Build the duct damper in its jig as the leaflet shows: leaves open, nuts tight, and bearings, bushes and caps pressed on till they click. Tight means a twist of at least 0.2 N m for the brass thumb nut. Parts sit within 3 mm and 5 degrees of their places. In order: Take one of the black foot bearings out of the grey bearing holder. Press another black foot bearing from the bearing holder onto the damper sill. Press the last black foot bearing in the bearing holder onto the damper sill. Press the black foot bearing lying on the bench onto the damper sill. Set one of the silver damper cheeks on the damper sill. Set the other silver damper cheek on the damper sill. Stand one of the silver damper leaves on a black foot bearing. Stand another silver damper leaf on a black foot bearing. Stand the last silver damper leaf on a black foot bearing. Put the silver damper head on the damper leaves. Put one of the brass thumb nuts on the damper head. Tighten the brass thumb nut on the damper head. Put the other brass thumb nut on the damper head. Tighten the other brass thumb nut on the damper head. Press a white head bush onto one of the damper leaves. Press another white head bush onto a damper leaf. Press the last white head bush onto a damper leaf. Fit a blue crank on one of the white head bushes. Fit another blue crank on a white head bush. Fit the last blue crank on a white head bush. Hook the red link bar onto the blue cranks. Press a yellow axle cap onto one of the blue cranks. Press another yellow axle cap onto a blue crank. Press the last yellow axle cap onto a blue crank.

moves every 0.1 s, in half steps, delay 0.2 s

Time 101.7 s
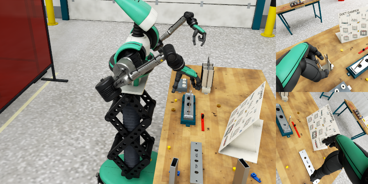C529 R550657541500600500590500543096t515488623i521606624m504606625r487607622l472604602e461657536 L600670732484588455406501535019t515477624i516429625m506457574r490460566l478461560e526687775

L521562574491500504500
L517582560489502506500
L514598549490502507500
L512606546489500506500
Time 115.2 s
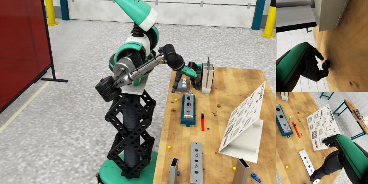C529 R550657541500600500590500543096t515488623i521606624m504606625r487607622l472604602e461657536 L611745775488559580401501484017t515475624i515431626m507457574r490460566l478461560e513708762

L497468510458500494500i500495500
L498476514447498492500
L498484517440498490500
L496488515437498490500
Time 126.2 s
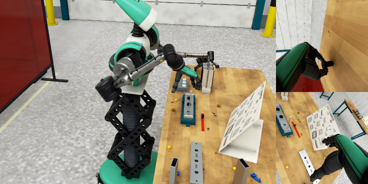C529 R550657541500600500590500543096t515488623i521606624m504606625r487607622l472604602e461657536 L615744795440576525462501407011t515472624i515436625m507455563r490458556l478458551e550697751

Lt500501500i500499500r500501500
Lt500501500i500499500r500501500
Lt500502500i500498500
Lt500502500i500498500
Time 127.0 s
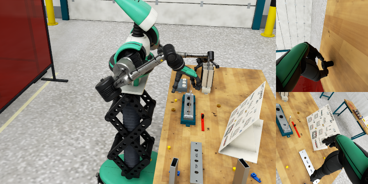C529 R550657541500600500590500543096t515488623i521606624m504606625r487607622l472604602e461657536 L615744795440576525462501407019t514477624i515430626m507455564r490459557l478459552e550697751

Lm499500505
Lm500500502r500500502l500499503
Lm500499502r500500502l500500502
Li500501500r500500502
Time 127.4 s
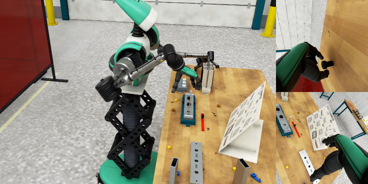C529 R550657541500600500590500543096t515488623i521606624m504606625r487607622l472604602e461657536 L615744795440576525462501407022t515478624i515427626m506457573r490460563l478460558e550697751

Lr500500502
Lr500500502l501500501
Lr500500502
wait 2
L500492500
L500486500
L500482500
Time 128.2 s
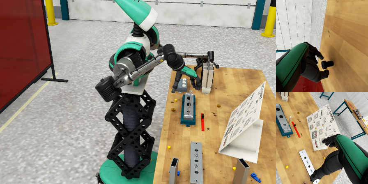C529 R550657541500600500590500543096t515488623i521606624m504606625r487607622l472604602e461657536 L615744795440576525462501407022t515478624i515428626m506456574r490460566l479461560e550697752

L500484500
L500488500
hold
hold
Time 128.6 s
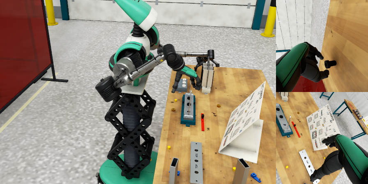C529 R550657541500600500590500543096t515488623i521606624m504606625r487607622l472604602e461657536 L615741795440576525462501408022t515478624i515428626m506456574r490460566l479461560e549696752

hold
Lt500501500i500498500m500500501
Lt500508501i501490501m499499510
Lt500520502i502479501m498487534
Lt500528500i505474499m498457547
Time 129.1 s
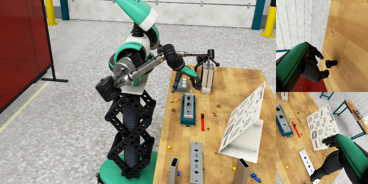C529 R550657541500600500590500543096t515488623i521606624m504606625r487607622l472604602e461657536 L615741795440576525462501407026t515481625i515424626m506456577r490460566l479461560e549696753

Lt500524497i507479497m499443536
Lt500514497i506488498m502455515
Lm503476501
hold
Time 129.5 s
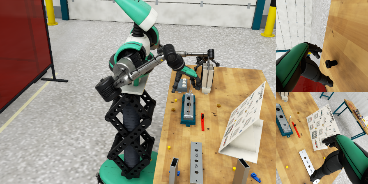C529 R550657541500600500590500543096t515488623i521606624m504606625r487607622l472604602e461657536 L615741795440576525462501407096t515510624i523396624m505402626r490460566l479461560e549696753

hold
L497498500498498494500t500494501i500509501m500506500
L497494500494498489500t500489501i500515501m500512500
L497488502490500477500t500486501i500514500m500512500
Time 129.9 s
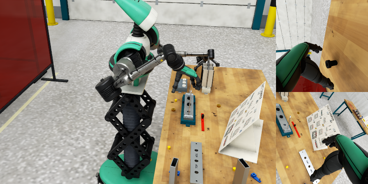C529 R550657541500600500590500543096t515488623i521606624m504606625r487607622l472604602e461657536 L614741795441577524462501407096t515510623i524397625m507395625r490460566l479461560e549696753

L494482502485500466500t500487500i500511500m500512500
L490476503481498454500t500488500i500512500m500512500
L488474504479496448500t500487500i500513500m500512500
L488480504479496448500t500487500i500512500m500512500
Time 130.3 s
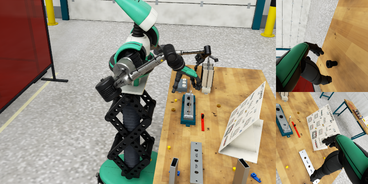C529 R550657541500600500590500543096t515488623i521606624m504606625r487607622l472604602e461657536 L614738795461591516463500407065t515493624i523416625m507412625r490460566l479461560e538699759

L490490503480498453500t500489500i500505500m500511500
L492502503484498465500t500498500i500504500m500505500
L496512501489498476500t500498500m500504500
L498516501495500486500m500501500
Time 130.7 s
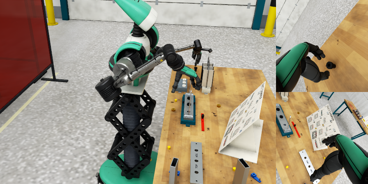C529 R550657541500600500590500543096t515488623i521606624m504606625r487607622l472604602e461657536 L613735795493600502464500407040t515481624i523426625m507426625r490460566l479461560e524705762

L498516501t500493499i500503499m500504499r500500498l500500498
L500510500t500499500i501500500m500501500r500501500l500501500
Li500499500r500500501
Lt500502500r500500501l500500501
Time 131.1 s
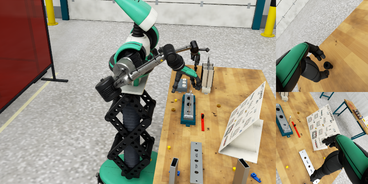C529 R550657541500600500590500543096t515488623i521606624m504606625r487607622l472604602e461657536 L613738795500600500464500407033t515477624i524429625m507428625r490460565l479461559e520707761

hold
L500500500
L498504501
L500510503
L500518503
L500524503
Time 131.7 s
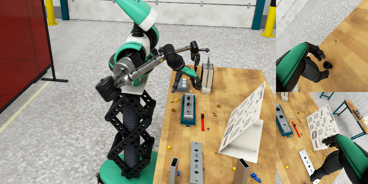C529 R550657541500600500590500543096t515488623i521606624m504606625r487607622l472604602e461657536 L613739795499600500464500407036t515479624i523428625m507428625r490460566l478461560e520707760

L498520501
L500512500
hold
hold
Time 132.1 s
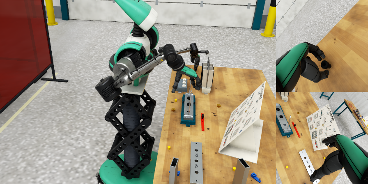C529 R550657541500600500590500543096t515488623i521606624m504606625r487607622l472604602e461657536 L613743795499600500464500407036t515479624i523428625m507428625r490460566l478461560e520708760

Lt500498500i500502500m500503500
Lt500495500i500504500m500505500
Lm500505500
Lt500496500i500504500m500505500
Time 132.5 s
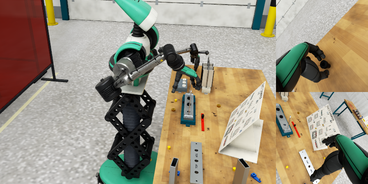C529 R550657541500600500590500543096t515488623i521606624m504606625r487607622l472604602e461657536 L613744795499600500464500407032t515477624i523430625m507431625r490460566l478461560e520708760

Lt500497500i500504500m500505500
Lt500497500i500504500m500505500
Lt500497500i500504500m500505500
Lt500501500i500504500m499500500
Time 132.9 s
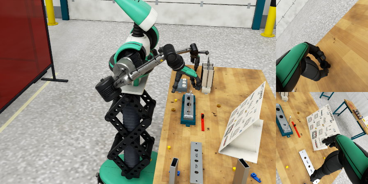C529 R550657541500600500590500543096t515488623i521606624m504606625r487607622l472604602e461657536 L613744795499600500464500407023t515473624i523434625m507436625r490460566l478461560e520708760

Li500504500m500499499
Lt500499500i500499500m500502499
Lt500493499i500500499m500504499r500500499l500500499
Lt501491498i500501499m500505499r500500497l501500497
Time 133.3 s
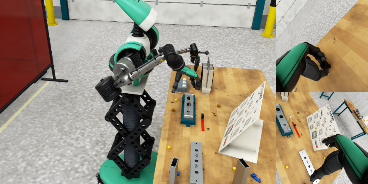C529 R550657541500600500590500543096t515488623i521606624m504606625r487607622l472604602e461657536 L613744795499600500464500407022t515474624i524438625m506437625r490460566l478461560e520708760

Lt500494499m500503499
Lt500494499i499503500m500504499r500500497l501500497
Lt500493498m500505498r500500497
Lt500492498r500500497l500500498
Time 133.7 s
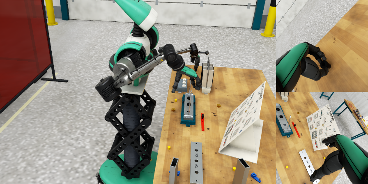C529 R550657541500600500590500543096t515488623i521606624m504606625r487607622l472604602e461657536 L613744795499600500464500407020t515472624i524437625m506438625r490460563l479461557e520708760

Li500503499r500500497l500499498
Ll500499498
hold
Lr500499498l500499498
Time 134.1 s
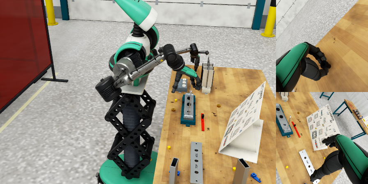C529 R550657541500600500590500543096t515488623i521606624m504606625r487607622l472604602e461657536 L613744795499600500464500407019t516472624i524438625m507438625r490460559l479460553e520708760

hold
hold
Lr500499499l500499499
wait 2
L500492500r499498499
L500482500
L500466500
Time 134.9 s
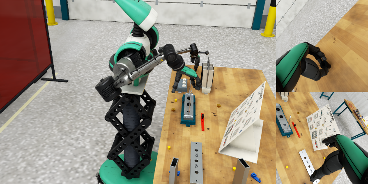C529 R550657541500600500590500543096t515488623i521606624m504606625r487607622l472604602e461657536 L613743795499600500464500407019t516472624i524437625m507438625r490458557l478458551e520708760

L500452500
L498436491499502498500
L496424481499506498500e502484516
L491418462500512500500m499505498
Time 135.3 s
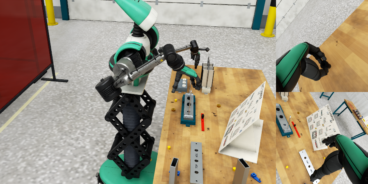C529 R550657541500600500590500543096t515488623i521606624m504606625r487607622l472604602e461657536 L613733795500600500464500407019t516472624i524437625m507438625r490457556l478458551e521706761

L486418445500520503500t500491498i499504499m499506498
L484418429498524501500t500490498
L481416419498528501500t500489498
L479416413498530501500
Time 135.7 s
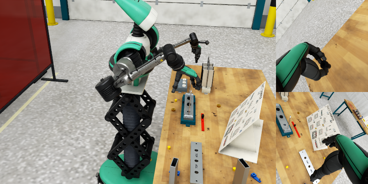C529 R550657541500600500590500543096t515488623i521606624m504606625r487607622l472604602e461657536 L610716784500600500452500412019t515472624i523438625m506439625r490457556l478458551e521704764

L481416412498530501500t500489497
L481418412498530501500e527482510
L481416412498532501500e527454532
L481416412498532501500e519416561
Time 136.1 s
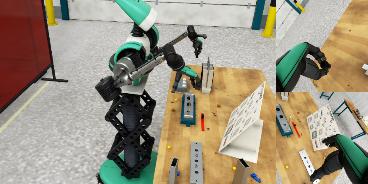C529 R550657541500600500590500543096t515488623i521606624m504606625r487607622l472604602e461657536 L606696762500600500432500426019t515471624i523437625m506438625r490457556l478458551e524701765

L479416413498530501500e518390567
L478416414498530501500e522382556
L479418416497528500500e518372547
L483436428497524500500e506378535
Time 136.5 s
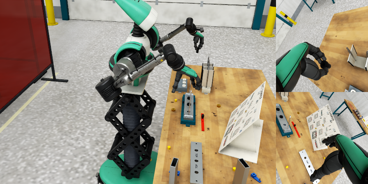C529 R550657541500600500590500543096t515488623i521606624m504606625r487607622l472604602e461657536 L602681746500600501419501441019t515471624i523437625m506438625r490457556l478458551e529680777

L488452444496518501500e500394520
L491462454496514501500e514444502
L490464457496514501500e538498484
L487466437498520501500t499492498e561518471
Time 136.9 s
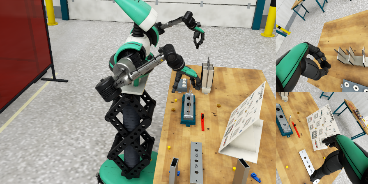C529 R550657541500600500590500543096t515488623i521606624m504606625r487607622l472604602e461657536 L599670733500600501412500453019t515471624i523437625m506438625r490457556l478458551e530660782

L483466415498524501500t499494499i500503499m500505498e564494469
L479474398500528500500t499493498e560474470
L474486389500528500500t500491498m500506498e561468464
L472500386497530500500t500490497i499503499m500506497e557470459
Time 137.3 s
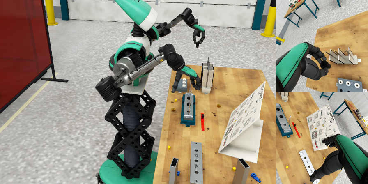C529 R550657541500600500590500543096t515488623i521606624m504606625r487607622l472604602e461657536 L595663717500600500405500468019t515472624i524438625m506439625r490457556l478458551e544659776

L473512388497530500500t501489497i499504499e553474458
L475530394498530501500e544474462
L476546398498530501500e535472466
L478562404497530500500e529482468
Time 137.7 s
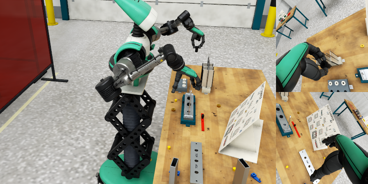C529 R550657541500600500590500543096t515488623i521606624m504606625r487607622l472604602e461657536 L590666693500600501401500490019t515472624i523438625m506439625r490457556l478458551e555653767

L479574408497530500500e532508463
L478580411496528501500e535528456
L478582411497530502500
L480582410497530500500
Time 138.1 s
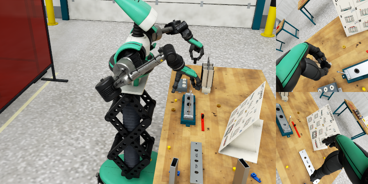C529 R550657541500600500590500543096t515488623i521606624m504606625r487607622l472604602e461658536 L585680673500600501401500512019t515472624i523438625m506439625r490457556l478458551e563653758

L479584408497530500500
L477584410497530500500
L478582411496530501500
L478582411496530501500
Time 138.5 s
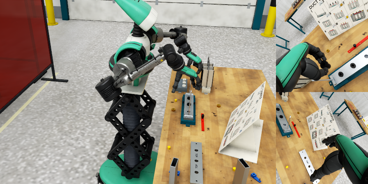C529 R550657541500600500590500543096t515488623i521606624m504606625r487607622l472604602e461657536 L581698653500600501406500533019t515472624i523438625m506439625r490457556l478458551e570662745

L480582410497528500500
L481582414497528500500
L481582422497526500500
L485576436497520500500
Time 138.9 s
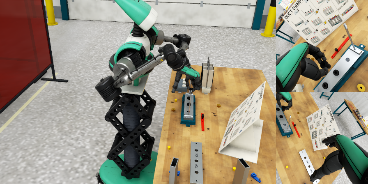C529 R550657541500600500590500543096t515488623i521606624m504606625r487607622l472604602e461657536 L577715635500600501415499553019t515472624i523438625m506439625r490457556l478458551e573672732

L488566454497514500500
L492550473497510500500
L496532488
L500518497
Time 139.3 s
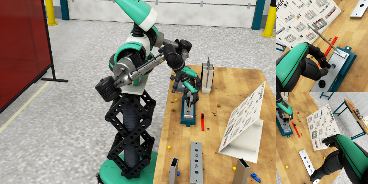C529 R550657541500600500590500543096t515488623i521606624m504606625r487607622l472604602e461657536 L574729624500600501422500563019t515472624i523438625m506439625r490457556l478458551e573679724

L502506499498500501500
L501502502
hold
hold
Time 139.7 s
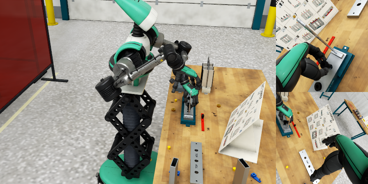C529 R550657541500600500590500543096t515488623i521606624m504606625r487607622l472604602e461657536 L574731624500600500422500563019t515472624i523438625m506439625r490457556l478458551e572680724

L500500500
L500502500
L500506500
L500508500499500498500
L500508500
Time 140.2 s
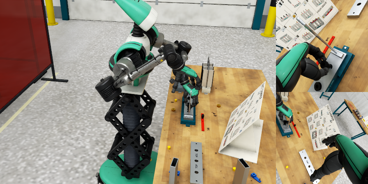C529 R550657541500600500590500543096t515488623i521606624m504606625r487607622l472604602e461657536 L574732624500600500422500563019t515472624i523438625m506439625r490457556l478458551e572680724

L500508500e500498497
L500508500
L498506501
L498506501
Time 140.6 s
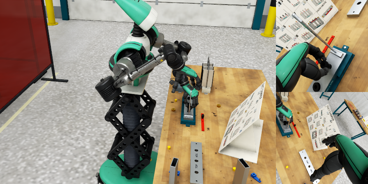C529 R550657541500600500590500543096t515488623i521606624m504606625r487607622l472604602e461657536 L574734624500600499422501563019t515472624i523438625m506439625r490457556l478458551e572680724

L500506500
L500508500
L500510500
L500510500
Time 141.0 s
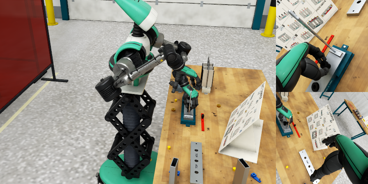C529 R550657541500600500590500543096t515488623i521606624m504606625r487607622l472604602e461657536 L574735624500600499422501563019t515472624i523438625m506439625r490457556l478458551e572681724

L500510500
L500510500
L500510500
L500510500
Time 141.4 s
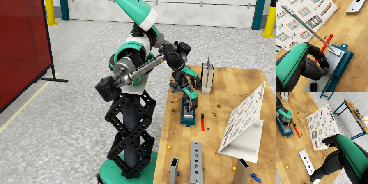C529 R550657541500600500590500543096t515488623i521606624m504606625r487607622l472604602e461657536 L574738624500600499422501563019t515472624i523438625m506439625r490457556l478458551e571682724

L500510500t499490498
L498508501
hold
L500502500
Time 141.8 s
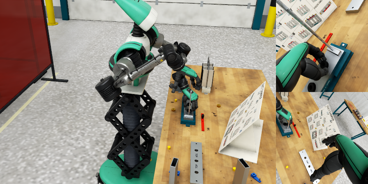C529 R550657541500600500590500543096t515488623i521606624m504606625r487607622l472604602e461657536 L574740624500600499422501563019t514472624i523438625m506439625r490457556l478458551e571683724

hold
L500500500
hold
Lt501490498
Lt500496499i500502499m500503499
Lt500501500i500499500m500499500
hold
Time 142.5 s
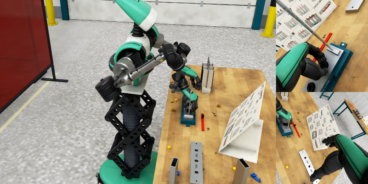C529 R550657541500600500590500543096t515488623i521606624m504606625r487607622l472604602e461657536 L574740624500600499422501563019t514472625i523438625m506439625r490457556l478458551e571683724

Lt500502500i500498500m500498500
Lt500502500i500498500m500498500
Lt500504500i500496500m500496500
Lt500505500i500495500m500495500r500502503l501502502
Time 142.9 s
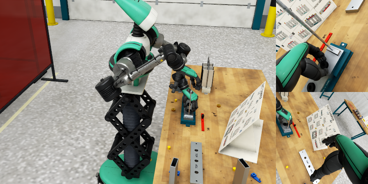C529 R550657541500600500590500543096t515488623i521606624m504606625r487607622l472604602e461657536 L574740624500600499422501563023t514474625i524436625m506436625r490457556l478458551e571683724

Lt501504500m500495500r500503504l500501503
Lr500502507l500502506
hold
Li500499500r500500504l500500503
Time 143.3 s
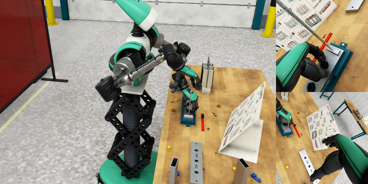C529 R550657541500600500590500543096t515488623i521606624m504606625r487607622l472604602e461657536 L574740624500600499422501563032t515478624i524431625m506431625r490460560l478460554e571683724

Ll501500502
L500496500t501500500r500500502
L500492500t501499500
L500486500t500495499i500501500m500502499r500500499
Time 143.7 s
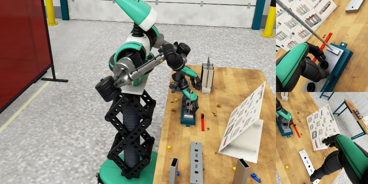C529 R550657541500600500590500543096t515488623i521606624m504606625r487607622l472604602e461657536 L574740624500600499422501563033t515478624i524430625m506430625r490460565l479461559e571683724

L498482501t500499500i500499500m500501500r500500501
L500486503t499496500i500504500m500504500r500500501l500500501
L500492503
L500496500t500496500m500504500
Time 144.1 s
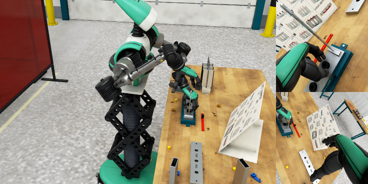C529 R550657541500600500590500543096t515488623i521606624m504606625r487607622l472604602e461657536 L574737624500600499422501563029t515476624i524431625m506432625r490460566l479461559e571682724

Lt500496500i500504500m500504500
Lt500496500i500504500m500504500
Lt500496500i500504500m500504500
Lt500496500i500504500m500504500
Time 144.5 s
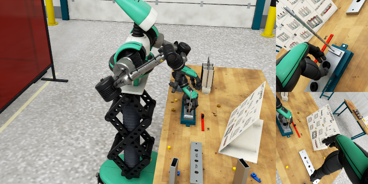C529 R550657541500600500590500543096t515488623i521606624m504606625r487607622l472604602e461657536 L574737624500600499422501563019t515470624i524437625m506437625r490460566l478461560e571682724

Lt500496500i500504500m500504500
Lt500496500i500504500m500504500
Lt500496500i500504500m500504500
L500502500t500496500i500504500m500504500
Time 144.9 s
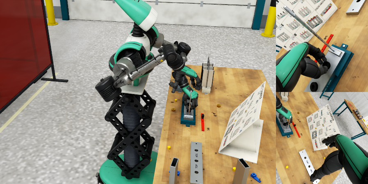C529 R550657541500600500590500543096t515488623i521606624m504606625r487607622l472604602e461657536 L574737624500600499422501563009t515466624i524441625m506442625r490460566l478461560e571682724

L500506500t500496500i500505500m500505500
L498510501t500496500i500505500m500505500
L498514501t500496500i500504500e500500497
L500520503i500502500m501500500
